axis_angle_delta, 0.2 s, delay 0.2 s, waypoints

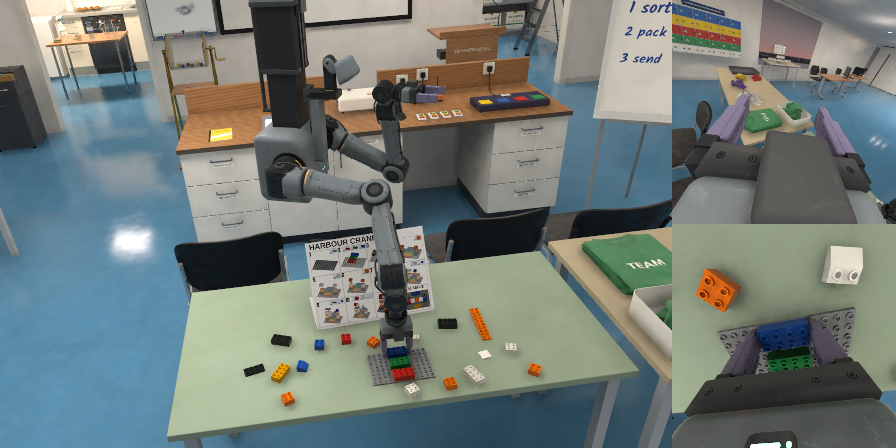R 483 -508 784, 0 0 -100, 92 39 0, 69. L 518 127 1421, 99 -15 2, -15 -99 3, 94. Base. Camera 734 -1808 2014, -27 83 -50, 96 28 -6

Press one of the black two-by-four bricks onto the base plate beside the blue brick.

right position: 0.2 0.1 2.3; rotation: 0.10 0.13 0.99 0.4; gripper: 6.9
left position: 0.0 0.0 0.0; rotation: -0.49 0.78 0.39 0.5
base: 0.0 0.0 0.0
